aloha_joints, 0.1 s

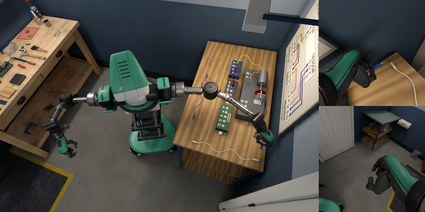R joints 118 103 -74 115 105 -80 28, 414 -394 232, 0 35 -94, 100 -9 -3, 10, tips 18 29 107, 17 65 108, 6 44 74, -10 40 66, -22 39 59. L joints 136 82 -124 48 88 -56 29, 483 775 97, 17 -13 -98, -52 -85 3, 0, tips 18 -37 106, 19 -55 107, 7 -45 63, -10 -43 56, -22 -42 51. Torso joints 183. Base. Camera 825 224 1347, -50 -5 -86, 9 99 -11
[2.372, 1.424, -2.168, 0.835, 1.543, -0.977, 0.512, 0.00, 0.018, -0.037, 0.106, 0.019, -0.055, 0.107, 0.007, -0.045, 0.063, -0.010, -0.043, 0.056, -0.022, -0.042, 0.051, 2.052, 1.792, -1.286, 2.011, 1.834, -1.404, 0.486, 0.10, 0.018, 0.029, 0.107, 0.017, 0.065, 0.108, 0.006, 0.044, 0.074, -0.010, 0.040, 0.066, -0.022, 0.039, 0.059, 0.183, 0.000, 0.000, 0.000]

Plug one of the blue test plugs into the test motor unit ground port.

[2.361, 1.340, -2.147, 0.823, 1.544, -1.018, 0.516, 0.00, 0.019, -0.042, 0.104, 0.020, -0.051, 0.105, 0.007, -0.045, 0.063, -0.010, -0.043, 0.056, -0.022, -0.042, 0.051, 2.052, 1.794, -1.286, 2.012, 1.835, -1.404, 0.486, 0.10, 0.018, 0.029, 0.107, 0.017, 0.064, 0.108, 0.006, 0.044, 0.074, -0.010, 0.040, 0.066, -0.021, 0.039, 0.059, 0.183, 0.000, 0.000, 0.000]
